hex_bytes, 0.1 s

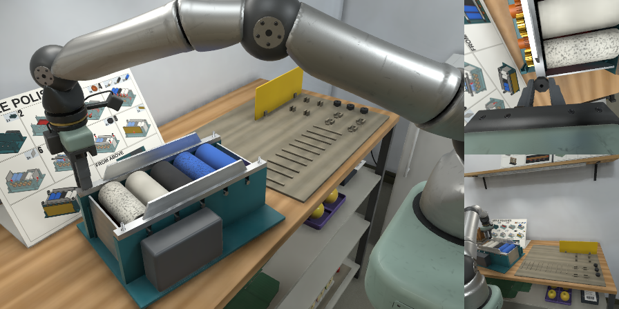R -293 435 628, 0 100 0, 59 0 -81, 25. Base. Camera 1408, 0 52 86, 100 0 0

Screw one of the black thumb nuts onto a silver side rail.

8008008008008007F4A28800800800
